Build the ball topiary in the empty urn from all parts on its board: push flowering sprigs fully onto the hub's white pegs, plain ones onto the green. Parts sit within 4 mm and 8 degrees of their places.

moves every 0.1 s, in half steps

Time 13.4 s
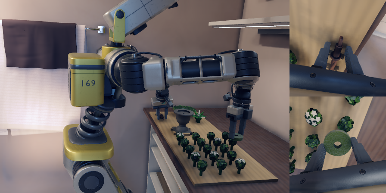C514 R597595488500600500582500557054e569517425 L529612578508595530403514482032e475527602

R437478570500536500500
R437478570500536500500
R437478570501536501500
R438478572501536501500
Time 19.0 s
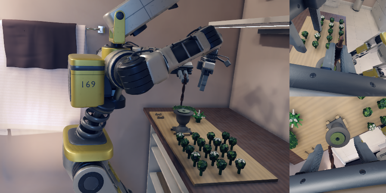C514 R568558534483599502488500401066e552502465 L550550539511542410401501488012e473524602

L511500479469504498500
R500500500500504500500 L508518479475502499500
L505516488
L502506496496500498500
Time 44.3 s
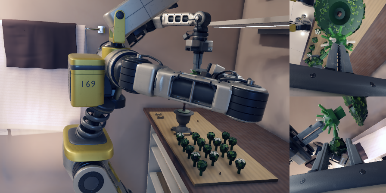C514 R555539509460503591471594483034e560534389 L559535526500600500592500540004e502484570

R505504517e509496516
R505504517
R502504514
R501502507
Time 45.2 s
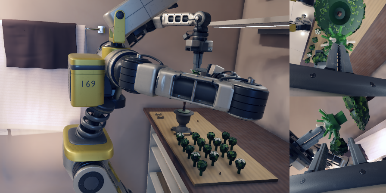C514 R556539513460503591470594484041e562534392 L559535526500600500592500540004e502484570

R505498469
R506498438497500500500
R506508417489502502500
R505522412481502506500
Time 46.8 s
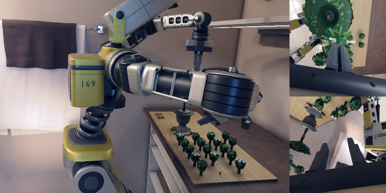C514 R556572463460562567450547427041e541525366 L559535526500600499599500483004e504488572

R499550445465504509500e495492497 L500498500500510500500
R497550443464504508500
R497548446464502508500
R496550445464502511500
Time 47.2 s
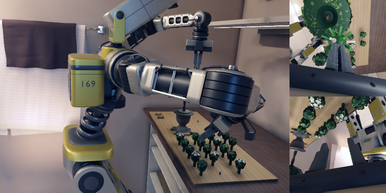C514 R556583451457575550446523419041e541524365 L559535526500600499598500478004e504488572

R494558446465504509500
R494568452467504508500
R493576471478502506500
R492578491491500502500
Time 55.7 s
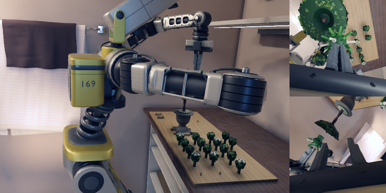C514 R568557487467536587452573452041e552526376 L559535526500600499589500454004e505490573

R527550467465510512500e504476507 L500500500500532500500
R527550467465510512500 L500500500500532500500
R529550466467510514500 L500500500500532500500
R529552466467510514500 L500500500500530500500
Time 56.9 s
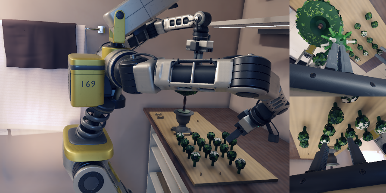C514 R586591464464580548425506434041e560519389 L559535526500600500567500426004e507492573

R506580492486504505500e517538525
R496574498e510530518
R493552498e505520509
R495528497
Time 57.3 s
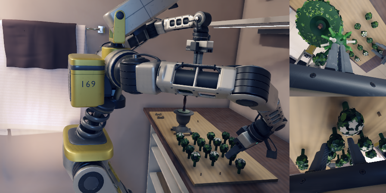C514 R586606463463582544424500435041e563526393 L559535526500600500567500426004e507493573

hold
hold
hold
R500500500
R500500500500500500497
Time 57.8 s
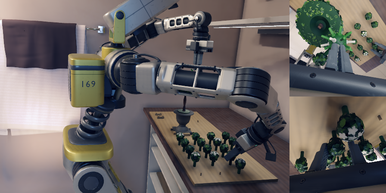C514 R585607462463582544424500435041e563526393 L559535526500600500567500426004e507492573

hold
R500500500500500500497
hold
R500500500500500500497
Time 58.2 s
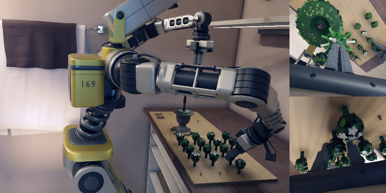C514 R586607462463582544424500435036e563526393 L559535526500600500567500426004e507492573

hold
R497500500499500501497
hold
hold
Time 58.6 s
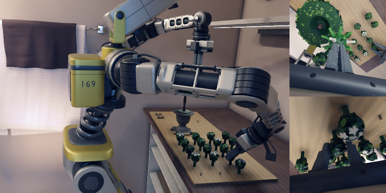C514 R586607462463582544424500435033e563526393 L559535526500600500567500426004e507492573

R501500501
R504498504
R504490504
R504476504501500499500
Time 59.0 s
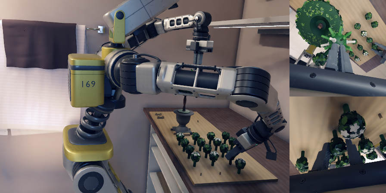C514 R586606463462582543424499435033e563526394 L559535526500600500567500426004e507492573

R501448504503500497500
R497424505506500497496
R488420514514496495508
R477426526525492491500
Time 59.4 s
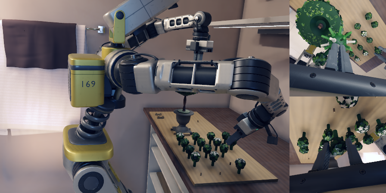C514 R584590465465580549425508434033e560521389 L559535526500600500567500426004e507492573

R471438531532490488500
R471448531533490486500
R471454531533490489500
R471454531533490489500
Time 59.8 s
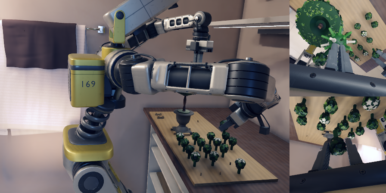C514 R578579472467569565432531433033e556521381 L559535526500600500567500426004e507492573

R471454531533490486500
R470454532533490486500
R470454530533490489500
R470452530533492489500
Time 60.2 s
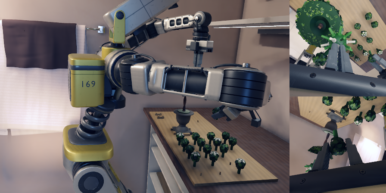C514 R572568479468554578441554439033e552524376 L559535526500600500567500426004e507492573

R470452530533492486500
R470452530533490486500
R470452530532490488500
R469452528532490488500
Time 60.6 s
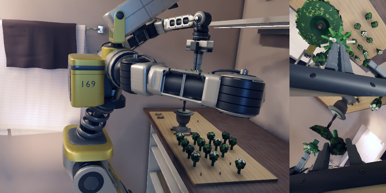C514 R565558486467537587452573451033e550527374 L559535526500600500567500426004e507492573

R469452528535490488500
R469452528535490488500e504512504
R469452528532490488500
R469450528532492488500
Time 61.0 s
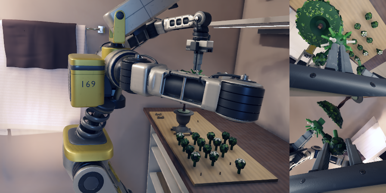C514 R558547492463518591463587468033e551530375 L559535526500600500567500426004e507492573

R470450532532490488500
R475454541530490489500
R488468556520494493500
R502482562
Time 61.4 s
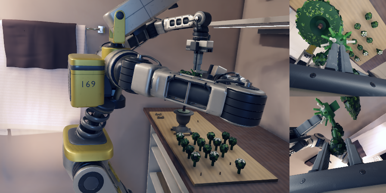C514 R554538502459504591471594483033e556534381 L559535526500600500567500426004e507492573

R505492541503500500500
R502498514
hold
hold
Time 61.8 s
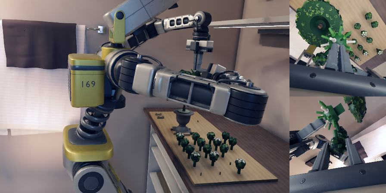C514 R555538506459503591470594484033e559535386 L559535526500600500567500426004e507492573

R500500500497500500509
hold
R500502500497500500500
R501502501497500500500
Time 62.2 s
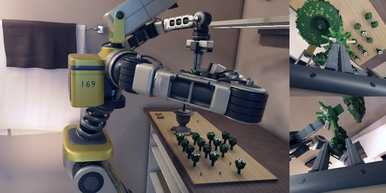C514 R555538506459505591470594482034e559534386 L559535526500600500567500426004e507492573

R503502506
R501502510
R502502511
R502502511
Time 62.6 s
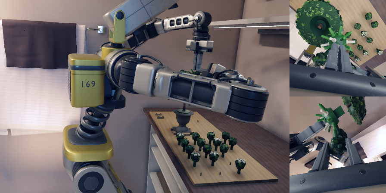C514 R555538508459505591471594481034e560534388 L559535526500600500567500426004e507492573

R502502509
R501502507
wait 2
R500500500
hold
R501500501
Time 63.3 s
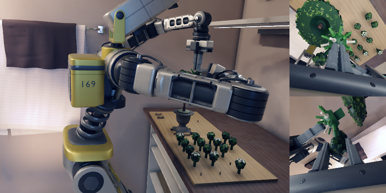C514 R555539509459505591471594481034e561534389 L559535526500600500567500426004e507492573

R501502507
R502504514
R503504516
R504502513
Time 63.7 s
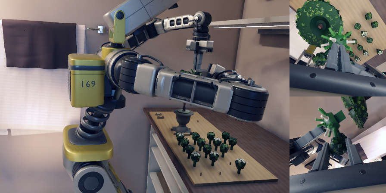C514 R556539511459505591470594481034e562534391 L559535526500600500567500426004e507492573

R501500507500502500509
hold
hold
hold
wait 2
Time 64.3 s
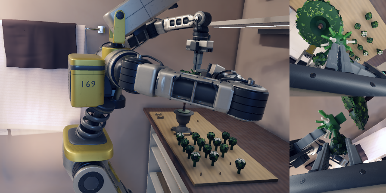C514 R556539512459505591470594482034e562534392 L559535526500600500567500425004e507492573

R500500500500500500510
R500500500500500500508
hold
hold
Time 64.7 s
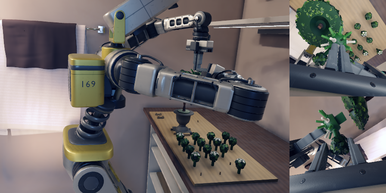C514 R556539512459505591470594482042e562534392 L559535526500600500567500426004e507492573

R501498483
R505496452
R512502430494500503500
R520518426484504506500
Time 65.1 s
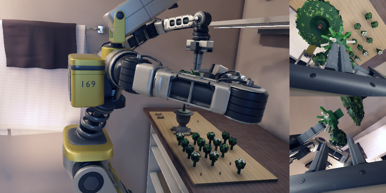C514 R557539503460506591470593480042e558533384 L559535526500600500567500426004e507492573

R526532442475506509500 L500500500500504500500
R526544463470508511500 L500500500500510500500
R527550479467510514500 L500500500500520500500
R526552484467510514500 L500500500500528500500
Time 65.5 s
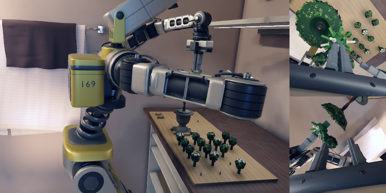C514 R563548494464523591460584463042e554529378 L559535526500600500561500420004e507493574

R526552484468510512500e503472506 L500498500500532500500
R525552483467510514500 L500498500500532500500
R526552482467510514500 L500500500500532500500
R525552480465508512500 L500502500500532500500
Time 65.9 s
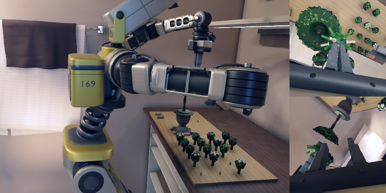C514 R569560490467541585449568448042e555524380 L559535526500600500539500408004e508494574

R525550480465508512500 L500500500500532500500
R525550480467510514500 L500498500500534500500
R525550480468510512500 L500500500500530500500
R525550480468510512500 L500500500500522500500
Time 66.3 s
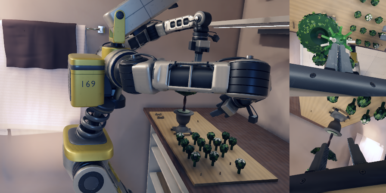C514 R574571486468558575439548437042e557520384 L559535526500600500516500401004e508496574

R525550480465510512500 L500500500500514500500
R524550479465510512500
R524548479467510514500
R524548479467510514500
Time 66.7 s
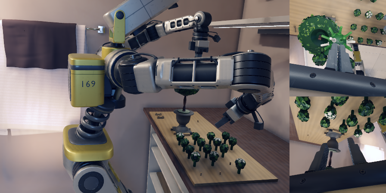C514 R579580482467571562431527433042e561517391 L559535526500600500510500400004e508496574

R522552480468510512500
R522562480467510511500
R515572487474508510500e519530539
R503580497486504505500e515542529 Le496494498
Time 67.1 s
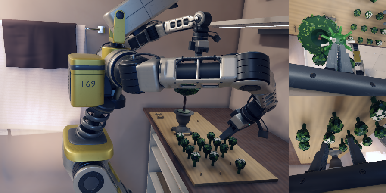C514 R584595477463581545424502435042e565519400 L559535526500600500510500400004e508496574

R496574501
R493550498
R495528497
R497510497500500500500
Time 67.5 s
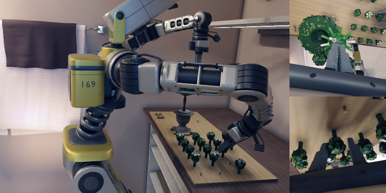C514 R583607477463582544424500435042e566525403 L559535526500600500510500400004e508495574

hold
hold
hold
hold
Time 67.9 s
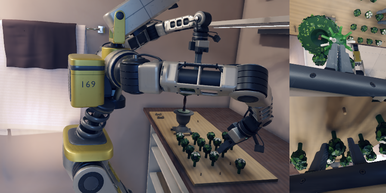C514 R583607477463582544424500435042e566525403 L559535526500600500510500400004e508495574

R500500500500500500497
R500500500500500500496
hold
R500500500500500500497
